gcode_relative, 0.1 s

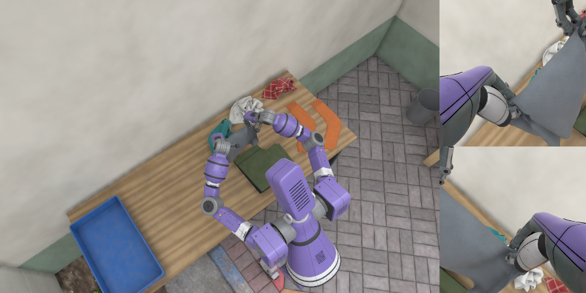R 644 -162 304, 1 1 -100, 98 20 1, 0, tips 18 44 122, 20 61 126, 4 59 125, -13 53 122. L 638 46 305, 1 0 -100, -95 32 -1, 0, tips 19 -43 122, 21 -60 127, 4 -56 125, -12 -51 122. Base. Camera -62 449 1983, 37 -21 -90, -58 -82 -5

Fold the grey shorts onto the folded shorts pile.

T1 G91 G1 X3.3 Y-15.3 Z-0.7 A0.1 B-0.3 C0.1 S0.0
T2 G91 G1 X2.9 Y-16.2 Z-1.6 A0.0 B0.0 C0.0 S0.0
